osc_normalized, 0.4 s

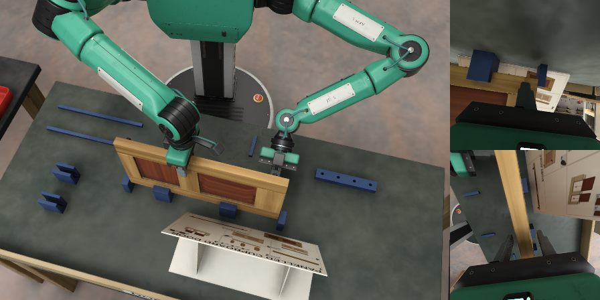R 634 30 250, 1 0 -100, 99 -16 1, 51. L 615 261 74, 87 -14 -47, 16 99 0, 0. Base. Camera 1112 184 1244, -47 -5 -88, -10 99 -1

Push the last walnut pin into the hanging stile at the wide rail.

[-0.004, 0.000, 0.003, 0.000, 0.000, 0.000, 0.06, 0.108, -0.019, 0.002, -0.002, -0.004, -0.001, 1.00, -0.004, 0.001, 0.002]
